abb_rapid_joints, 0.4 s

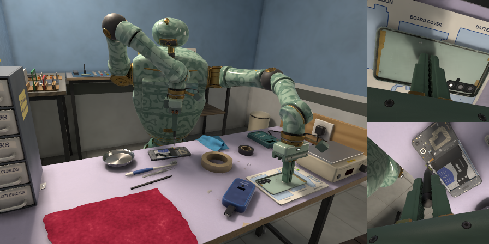R joints 153 0 -126 104 -64 65 155, 463 14 100, 0 -1 -100, 99 -13 1, 11. L joints 121 37 -121 57 -96 83 16, 703 368 24, 11 3 -99, 40 -92 2, 2. Torso joints 140. Base. Camera 1282 -34 419, -94 9 -34, 8 100 5
T_ROB_R: MoveAbsJ [153.3,-0.4,-125.8,103.8,-63.5,64.6,154.6], vmax, fine, tool0;
T_ROB_R: g_MoveTo 11.1;
T_ROB_L: MoveAbsJ [120.9,36.9,-120.8,57.3,-96.0,82.6,16.1], vmax, fine, tool0;
T_ROB_L: g_MoveTo 2.2;
Set_torso [139.8];
Set_base [0.0,0.0,0.0];

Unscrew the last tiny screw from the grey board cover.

T_ROB_R: MoveAbsJ [153.3,-0.4,-125.8,103.8,-63.5,64.7,154.5], vmax, fine, tool0;
T_ROB_R: g_MoveTo 0.0;
T_ROB_L: MoveAbsJ [120.8,36.8,-120.8,57.0,-95.9,82.7,15.9], vmax, fine, tool0;
T_ROB_L: g_MoveTo 12.2;
Set_base [0.0,-0.1,0.0];
